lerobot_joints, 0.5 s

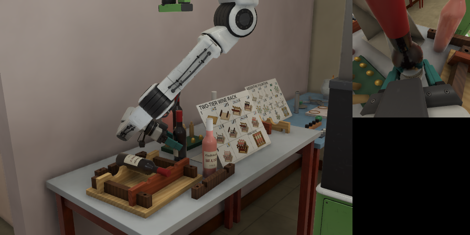R joints -64 49 110 69 -104 -92 127, 620 -26 92, -61 -58 -54, -69 73 0, 63. Torso joints 601. Base. Camera -352 1036 619, 65 -71 -27, -74 -67 -3
{"j1.pos": -63.9, "j2.pos": 48.9, "j3.pos": 110.3, "j4.pos": 69.0, "j5.pos": -103.8, "j6.pos": -92.4, "j7.pos": 126.7, "grip.pos": 67, "t1.pos": 600.5, "forward.pos": 0.0, "left.pos": 0.0, "turn_left.pos": 0.0}

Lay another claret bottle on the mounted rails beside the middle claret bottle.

{"j1.pos": -64.8, "j2.pos": 49.9, "j3.pos": 110.6, "j4.pos": 71.4, "j5.pos": -103.6, "j6.pos": -92.4, "j7.pos": 125.5, "grip.pos": 50, "t1.pos": 600.5, "forward.pos": -0.1, "left.pos": 0.2, "turn_left.pos": 0.0}
